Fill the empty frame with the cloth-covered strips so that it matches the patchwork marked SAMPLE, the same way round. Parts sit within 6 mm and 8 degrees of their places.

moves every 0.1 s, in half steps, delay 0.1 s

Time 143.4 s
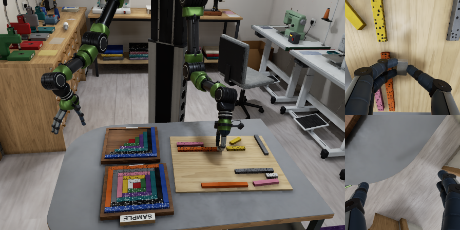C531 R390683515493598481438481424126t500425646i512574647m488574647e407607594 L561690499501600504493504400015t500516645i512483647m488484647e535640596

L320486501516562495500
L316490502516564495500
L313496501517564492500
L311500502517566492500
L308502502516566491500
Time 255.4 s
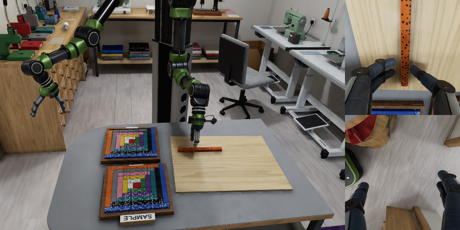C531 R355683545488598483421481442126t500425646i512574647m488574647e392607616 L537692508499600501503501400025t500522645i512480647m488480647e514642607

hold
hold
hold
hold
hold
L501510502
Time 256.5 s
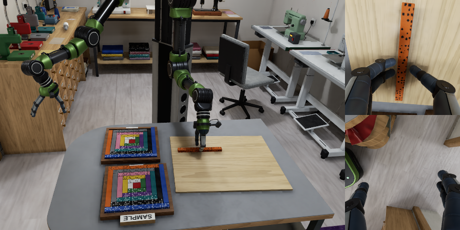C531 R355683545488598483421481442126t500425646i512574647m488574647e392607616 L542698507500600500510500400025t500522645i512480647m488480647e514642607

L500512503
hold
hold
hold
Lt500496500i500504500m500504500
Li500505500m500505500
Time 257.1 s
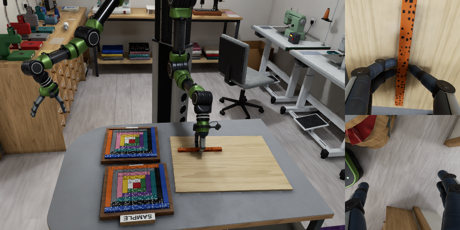C531 R355683545488598483421481442126t500425646i512574647m488574647e392607616 L542700507500600500510500400025t500522645i512480647m488480647e514642607

Lt500496500i500505500
Lt500495500i500505500m500505500
Lt500501500i500502500m500505500
Lt500498499i500502499m500502499
Lt500494498i500505498m500504498
Lt500490496i500506497m500505497
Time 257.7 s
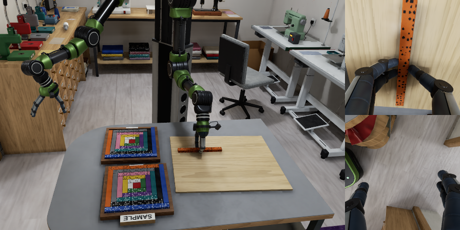C531 R355683545488598483421481442126t500425646i512574647m488574647e392607616 L542700507500600500510500400017t500519646i512484647m488485647e514642607

hold
L501496502i500506498m500506498
L501492502t500492498i500507498m500507498
L500486503t500493498
L500480503
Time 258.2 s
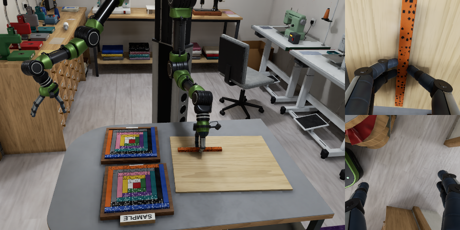C531 R355683545488598483421481442126t500425646i512574647m488574647e392607616 L542700507500600500510500400015t500517645i512484646m488484646e514642607

L496468505500506500500
L492456506500514500500
L483450508499532498500
L474452512497548500500
L465460517497570500500
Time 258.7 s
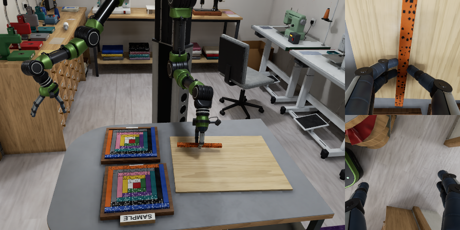C531 R355683545488598483421481442126t500425646i512574647m488574647e392607616 L541693508500600500500500400015t500517645i512484646m488484646e514642607

L456466518497588502500
L449474519496602501500
L446480515494608502500
L447484510490610500500
L447486500487608500500
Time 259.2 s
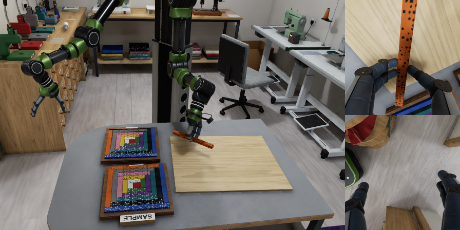C531 R355683545488598483421481442126t500425646i512574647m488574647e392607616 L532687511500600497442498419015t500517645i512484646m488485646e514642608

L445484484483608498500
L441482469478606494500
L434480452473608491500
L424478442469610489500
L412480436465610484500
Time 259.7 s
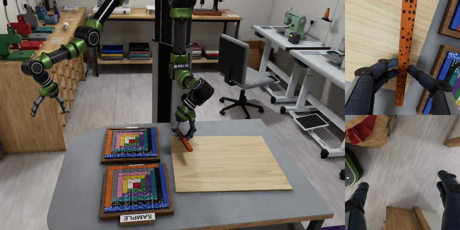C531 R355683545488598483421481442126t500425646i512574647m488574647e392607616 L520684505498599484402495480015t500517645i512484646m488485646e516642601

L405482437464610479500
L404486442462608473500
L404492450464606469500
L410498460465604467500
L416502468467602463500
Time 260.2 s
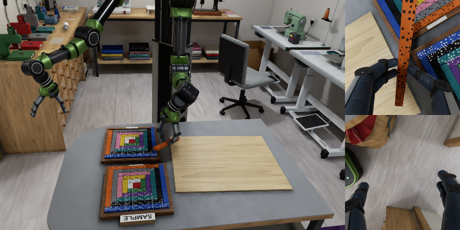C531 R355683545488598483421481442126t500425646i512574647m488574647e392607616 L502682492495593463415516551015t500517645i512484646m488485646e515641590

L426504478469600459500
L435508487472600456500
L442508493473600455500
L449508499477600452500
L454506505480600450500
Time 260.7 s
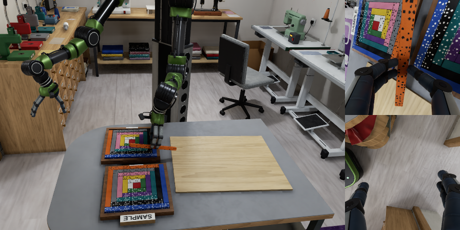C531 R355683545488598483421481442126t500425646i512574647m488574647e392607616 L488683488490586449474547585015t500517645i512484646m488485646e511640586

L457504510484600449500
L458498514487600447500
L460494517489600446500
L461488522493600445500
L461486525495598444500
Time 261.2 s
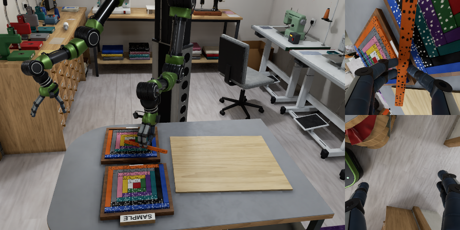C531 R355683545488598483421481442126t500425646i512574647m488574647e392607616 L479684489485585449549551570015t500517645i512484646m488485646e507640586

L459482531497598442500
L455482537497598442500
L448480544499598443500
L443480551499600443500
L437482563501602444500
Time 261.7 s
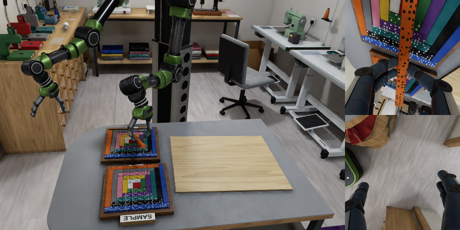C531 R354683545488598483421481442126t500425646i512574647m488574647e392607616 L470681496487590458596522518015t500517645i512484646m488485646e505640590

L432486576502604446500
L426492591501606449500
L426498604501610449500
L431508617501614452500
L443516626503616455500
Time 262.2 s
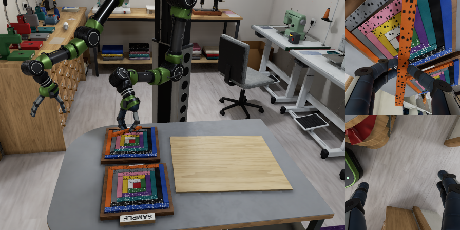C531 R354683545488598483421481442126t500425646i512574647m488574647e392607616 L456679512493594466585487448015t500517645i512484646m488485646e506642598

L465530627509610458500
L489540621512598463500
L512546602516578468500
L524546582515556474500
L523536553513538480500
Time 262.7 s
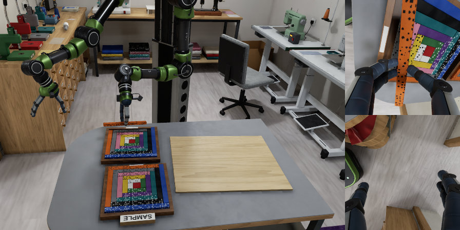C531 R354683545488598483421481442126t500425646i512574647m488574647e392607616 L452686535499597475528477407015t500517645i512484646m488484646e520642610

L515526534509526488500
hold
hold
hold
hold
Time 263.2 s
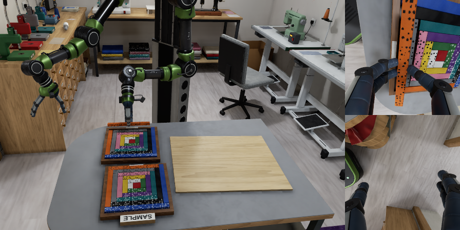C531 R354683545488598483421481442126t500425646i512574647m488574647e392607616 L454690541503598480512480403015t500517645i512484646m488485646e525641613

L500512510501502502500
L500526517500504503500
L500534517
L501532512
L502522503
L503512498501500502500
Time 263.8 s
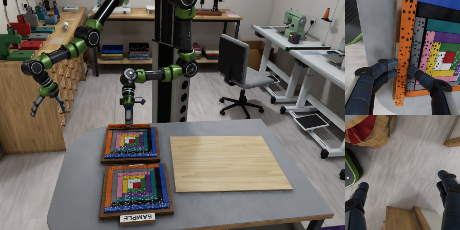C531 R354683545488598483421481442126t500425646i512574647m488574647e392607616 L454695543502598480510480403015t500517645i512484646m488485646e527641613

L508504491
L512500486
L510498487
hold
L502498499
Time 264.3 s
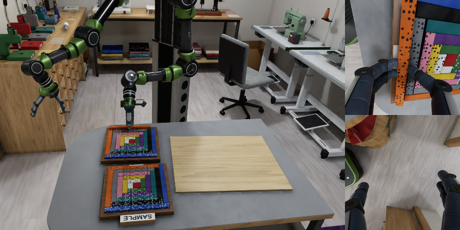C531 R354683545488598483421481442126t500425646i512574647m488574647e392607616 L455696541501598481511481402015t500517645i512484646m488485646e527641614

L500498503
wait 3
Lt500496499i500504499m500504499
L501496502t500499500i500501500m500501500
L501488502t500502500i500498500m500498500
L501482502t500503500i500497500m500497500
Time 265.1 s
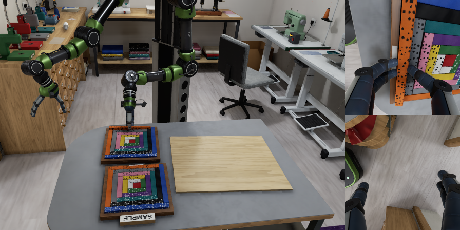C531 R354683545488598483421481442126t500425646i512574647m488574647e392607616 L455696541501598480511480402016t500517645i512484647m488484647e527641614

L501480502t500504500i500496500m500496500
L502480503498500501500t500508500i500492500m500492500
L506474501496498505500t500515500i500484500m500484500
L512464499493496508500t500522500i500478500m500478500
L524448492491492512500i500481500m500481500
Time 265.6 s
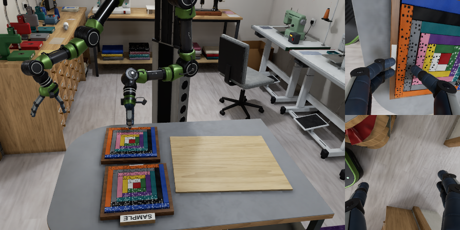C531 R354683545488598483421481442126t500425646i512574647m488574647e392607616 L456692541500598480511480403033t500526645i512476647m488476647e527641614

L538434484491488514500
L558424474489482516500
L573418465489476516500
L593418460486468515500
L606418458485462514500
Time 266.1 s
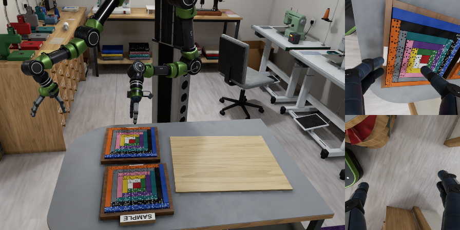C531 R354683545488598483421481442126t500425646i512574647m488574647e392607616 L463680537493596474522476405069t500543645i512457647m488457647e532640620

L609426462486462511500
L603436467489464508500
L582452478492472506500
L559468485495480504500
L535482493496488501500
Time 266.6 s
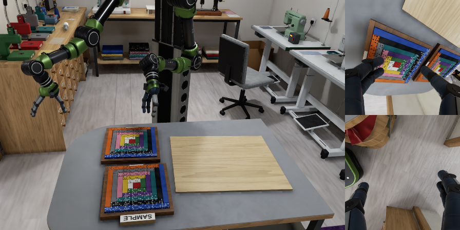C531 R355683545488598483421481442126t500425646i512574647m488574647e392607616 L483666529493593465545472415069t500544645i512457647m488457647e533638629

hold
hold
hold
hold
hold
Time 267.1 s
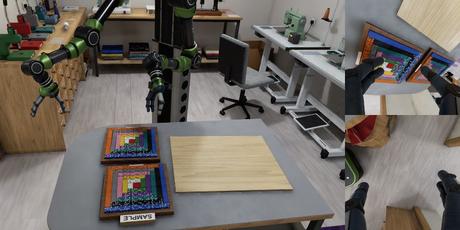C531 R354683545488598483421481442126t500425646i512574647m488574647e392607616 L487664528494593463550470418069t500544645i512457647m488457647e532637631

hold
hold
hold
hold
hold
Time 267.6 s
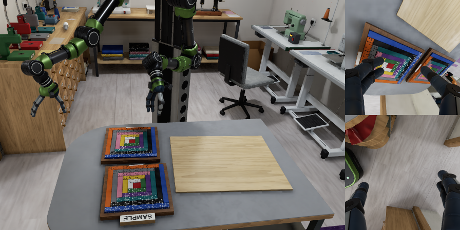C531 R354683545488598483421481442126t500425646i512574647m488574647e392607616 L487664528494593463550470419069t500544645i512457647m488457647e532637631

done
